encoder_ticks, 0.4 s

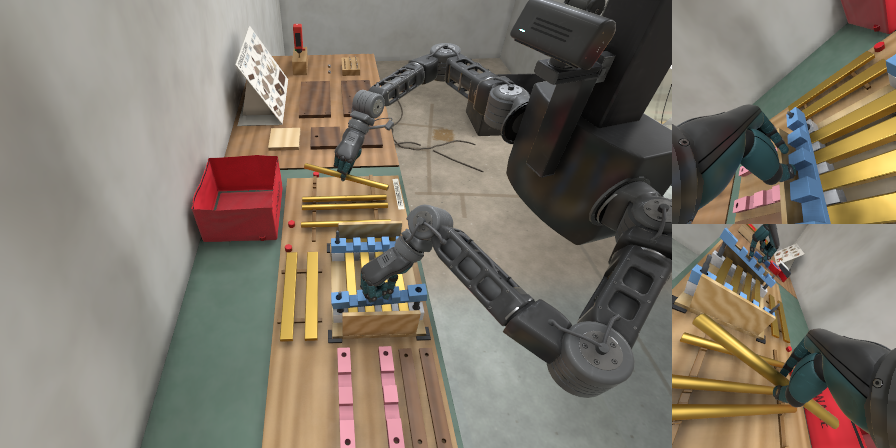R joints 87 91 -91 121 95 -43 -24, 478 -345 920, 20 -4 -98, 66 74 10, 6, tips 15 31 124, 16 60 125, 7 45 63, -11 43 56. L joints 78 37 -80 113 44 -91 66, 542 104 917, 3 16 -99, -100 5 -2, 10, tips 15 -27 124, 16 -62 126, 6 -43 71, -10 -41 63. Torso joints 253. Base. Camera 780 605 1698, -19 -68 -70, -96 29 -1
3041,3089,1012,3430,3127,1556,1770,6,15,31,124,16,60,125,7,45,63,-11,43,56,2941,2474,1137,3339,2546,1012,2802,10,15,-27,124,16,-62,126,6,-43,71,-10,-41,63,253,0,0,2048

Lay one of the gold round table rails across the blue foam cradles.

3090,2936,974,3514,2737,1465,2360,0,16,42,121,17,50,122,7,45,63,-11,43,56,2947,2448,1148,3253,2538,918,2901,11,15,-28,124,15,-66,126,6,-43,74,-10,-40,66,252,0,0,2048
